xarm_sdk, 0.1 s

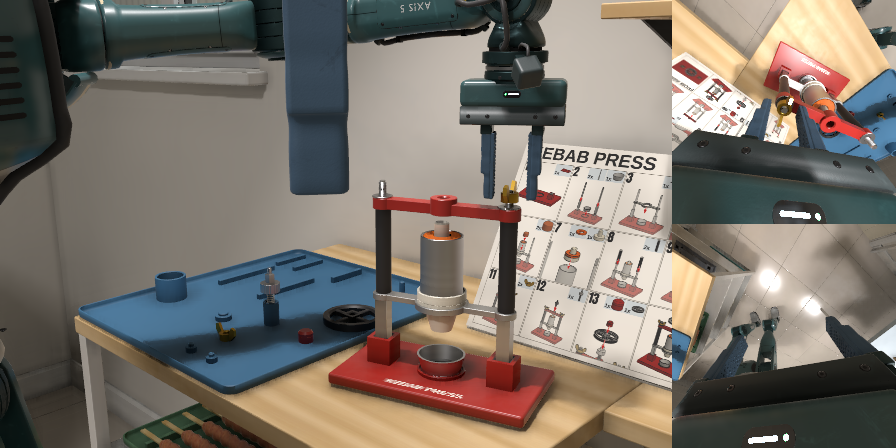R 378 -325 383, 0 0 -100, 0 -100 0, 110. L 596 176 258, 0 0 -100, -94 33 0, 36. Base. Camera 376 -652 425, 3 97 -24, 100 -3 -2
right.set_servo_cartesian([377.6, -325.0, 382.9, 180.0, 0.0, -0.1])
right.set_gripper_position(850)
left.set_servo_cartesian([596.0, 175.8, 258.3, 179.9, 0.2, -109.4])
left.set_gripper_position(275)
base.move(0.0, 0.0, 0.0)

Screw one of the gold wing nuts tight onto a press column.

right.set_servo_cartesian([377.6, -325.1, 382.9, 180.0, 0.0, -0.1])
left.set_servo_cartesian([595.9, 174.5, 267.9, 180.0, 0.2, -109.5])
left.set_gripper_position(353)
